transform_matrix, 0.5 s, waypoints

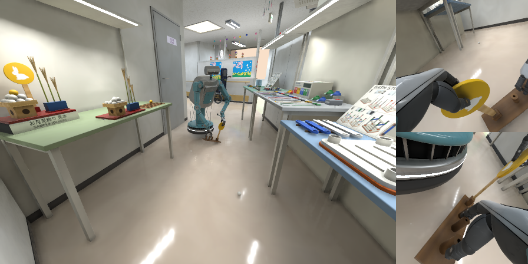R 322 -160 151, -7 -26 -96, 18 95 -27, 80, tips 14 0 125, 22 97 127, 4 93 126. L 383 102 284, -9 -37 -92, -97 23 0, 4, tips 16 -38 124, 21 -56 125, 4 -57 125. Base. Camera 1681 -1709 1036, -66 65 -37, 70 71 -1
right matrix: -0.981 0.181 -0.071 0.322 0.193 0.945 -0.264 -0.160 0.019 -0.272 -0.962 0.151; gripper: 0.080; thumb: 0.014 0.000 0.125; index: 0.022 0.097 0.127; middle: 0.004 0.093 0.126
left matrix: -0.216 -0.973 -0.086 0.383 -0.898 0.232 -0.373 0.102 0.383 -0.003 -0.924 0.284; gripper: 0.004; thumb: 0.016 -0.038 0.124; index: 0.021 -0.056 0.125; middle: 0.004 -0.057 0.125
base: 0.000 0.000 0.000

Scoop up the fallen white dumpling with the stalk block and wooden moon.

right matrix: -0.980 0.185 -0.072 0.322 0.197 0.944 -0.264 -0.160 0.019 -0.273 -0.962 0.151; gripper: 0.065; thumb: 0.017 0.019 0.126; index: 0.020 0.090 0.128; middle: 0.004 0.088 0.125
left matrix: -0.221 -0.971 -0.094 0.386 -0.904 0.240 -0.355 0.098 0.367 0.007 -0.930 0.290; gripper: 0.000; thumb: 0.017 -0.058 0.116; index: 0.020 -0.043 0.120; middle: 0.005 -0.051 0.122
